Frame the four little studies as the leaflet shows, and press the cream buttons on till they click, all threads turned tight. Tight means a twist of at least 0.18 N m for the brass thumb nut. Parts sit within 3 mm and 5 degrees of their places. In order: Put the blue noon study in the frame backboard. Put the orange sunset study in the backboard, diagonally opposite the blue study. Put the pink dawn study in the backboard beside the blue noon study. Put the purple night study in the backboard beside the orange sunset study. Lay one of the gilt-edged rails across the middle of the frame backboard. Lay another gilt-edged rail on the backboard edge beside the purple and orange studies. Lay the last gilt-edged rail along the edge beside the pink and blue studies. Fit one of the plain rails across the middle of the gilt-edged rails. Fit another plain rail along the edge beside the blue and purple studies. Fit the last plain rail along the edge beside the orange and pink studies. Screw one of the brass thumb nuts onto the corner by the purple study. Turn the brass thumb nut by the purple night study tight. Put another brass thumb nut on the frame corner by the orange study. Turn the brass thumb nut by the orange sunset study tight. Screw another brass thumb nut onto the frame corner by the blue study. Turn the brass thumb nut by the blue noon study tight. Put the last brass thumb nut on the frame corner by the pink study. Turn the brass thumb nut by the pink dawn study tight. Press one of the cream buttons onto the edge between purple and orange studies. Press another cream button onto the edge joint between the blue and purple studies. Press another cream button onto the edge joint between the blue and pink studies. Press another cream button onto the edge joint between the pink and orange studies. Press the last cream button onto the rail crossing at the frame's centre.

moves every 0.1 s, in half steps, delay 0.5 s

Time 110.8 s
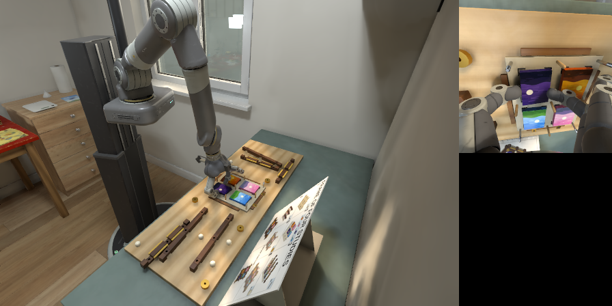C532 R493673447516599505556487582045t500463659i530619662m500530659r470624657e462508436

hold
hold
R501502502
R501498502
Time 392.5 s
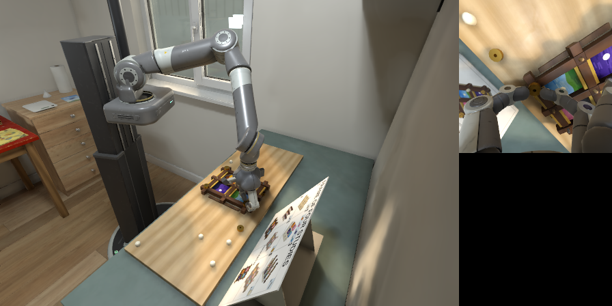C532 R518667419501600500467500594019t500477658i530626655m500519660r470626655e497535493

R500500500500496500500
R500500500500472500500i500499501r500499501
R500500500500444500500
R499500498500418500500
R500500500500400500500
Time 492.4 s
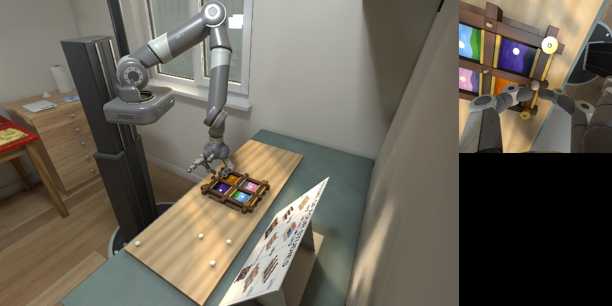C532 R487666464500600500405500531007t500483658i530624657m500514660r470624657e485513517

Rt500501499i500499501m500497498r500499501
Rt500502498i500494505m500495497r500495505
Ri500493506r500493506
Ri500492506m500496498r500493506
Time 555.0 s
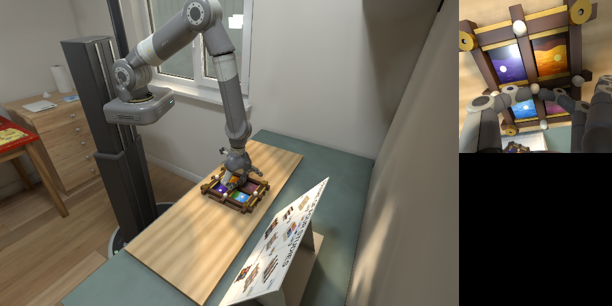C532 R509669449499600500574500567010t500481657i530621660m500514659r470626655e480507465

hold
hold
R500494500
R500492500
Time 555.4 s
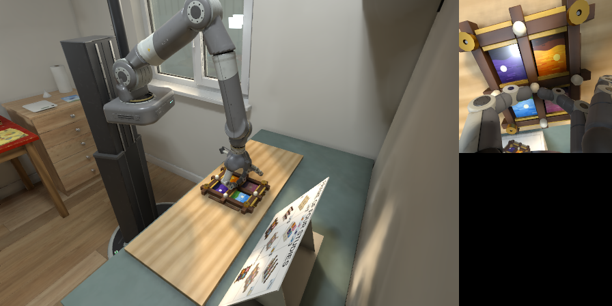C532 R509668449500600500574500567008t500482659i530621660m500513661r470626655e480506466

hold
hold
hold
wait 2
R500498500
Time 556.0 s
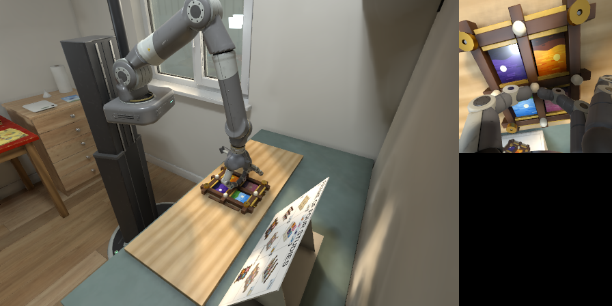C532 R509668449500600500574500567008t500482659i530621660m500513661r470626655e479506466

R500502500
R500502500
R500502500
hold
R500502500
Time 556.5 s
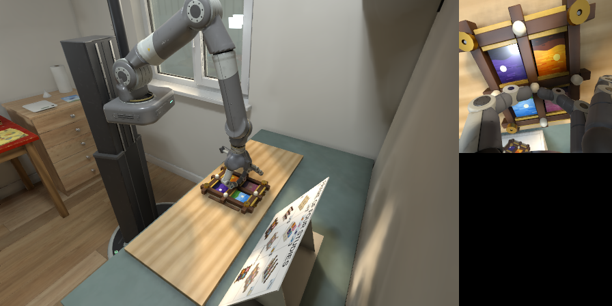C532 R509668449500600500574500567008t500482659i530621660m500513661r470626655e479506466

hold
hold
Rt500509495i500503498m500487493
Rt500500501i500501500m500499500
Rt500498500m500501500
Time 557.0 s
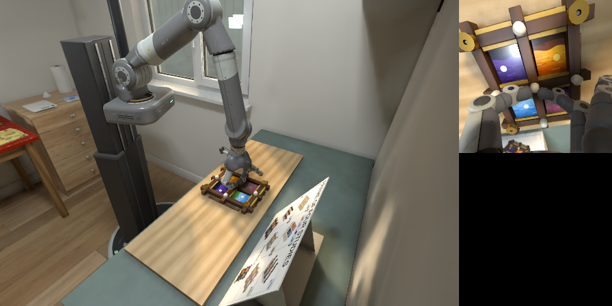C532 R509668449500600500574500567008t500482659i530621660m500513661r470626655e480506466

Rt500497500i500499501m500503500
Rt500496500m500505500
Rm500504500
Rm500503500
Rt500501499i500502498m500501499r500499501
Rt500502499i500503497
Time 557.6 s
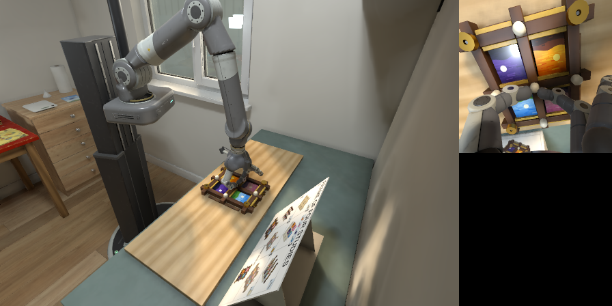C532 R509668449500600500574500567009t500481659i530622660m500513661r470626655e480506466

Ri500503497m500499499
Ri500504496r500499501
Rt500501500i500505496
hold
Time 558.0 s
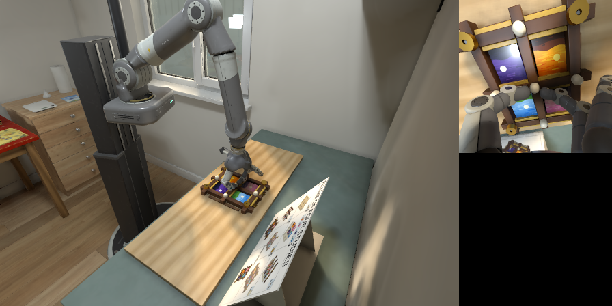C532 R509669449500600500574500567017t500478659i530621660m500518660r470626655e480507466

R500496500t500492500m500509500
R500486500t500483501m500517501
R500464500t500481507m500524513
R500434500t500474517m500525517
R497414500t500475515m500527514
R496404501500498500500t500479509m500518506
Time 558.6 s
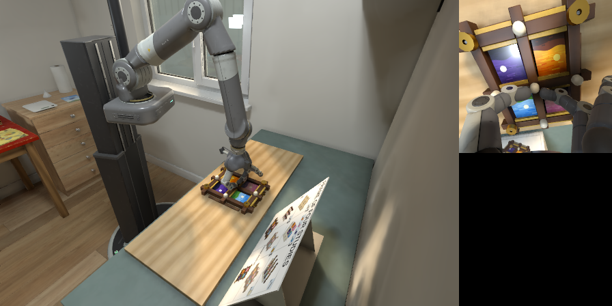C532 R509669449500600500574500567015t500480658i530624658m500518660r470625657e480507466

R485400510501494502500t500488503
R470400521501488502500
R453408534500482500500t500498500
R436422543500476500500
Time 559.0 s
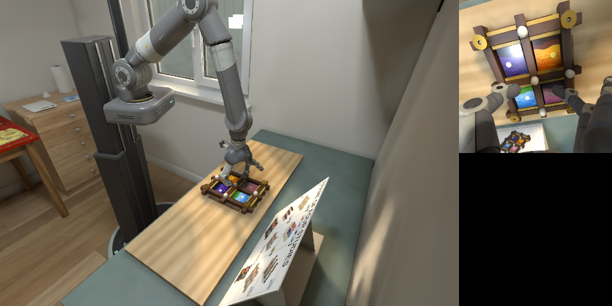C532 R509658449500600500574500567068t500455670i530625657m500547675r470625657e476500468

R432448544500474503500
R441478539500478503500t500499500
R460500527501484502500
R479510516501490502500
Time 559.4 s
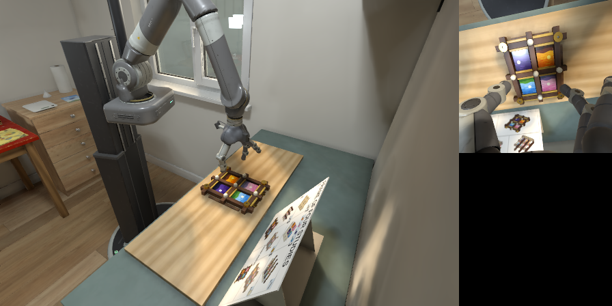C532 R505636451501600500570500572098t500439676i530625657m500560678r470625657e461484473

R490512506
R497510503
R500508500
hold
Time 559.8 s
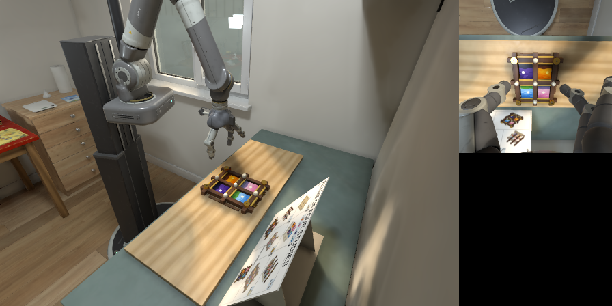C532 R491627460501600499556500583099t500438676i530625657m500560678r470625657e445473480

hold
hold
hold
hold
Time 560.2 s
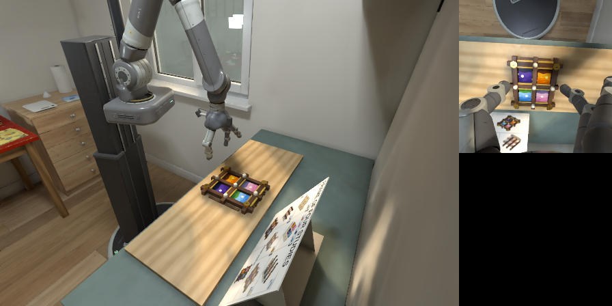C532 R489629462500600500554500584100t500437676i530625657m500560678r470625657e445473479

hold
hold
hold
hold
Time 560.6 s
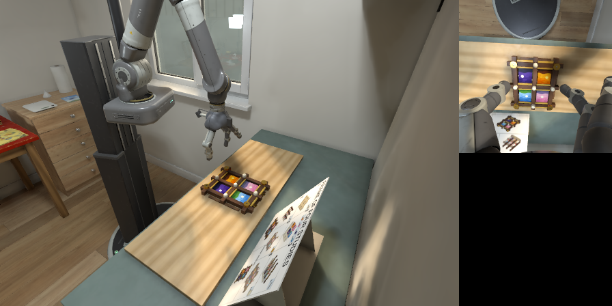C532 R489629462500600500554500584100t500437676i530625657m500560678r470625657e446473479

hold
hold
hold
hold
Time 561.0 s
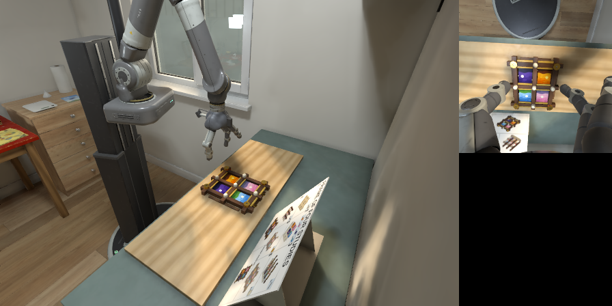C532 R489629461500600500554500584100t500437676i530625657m500560678r470625657e446473479

done
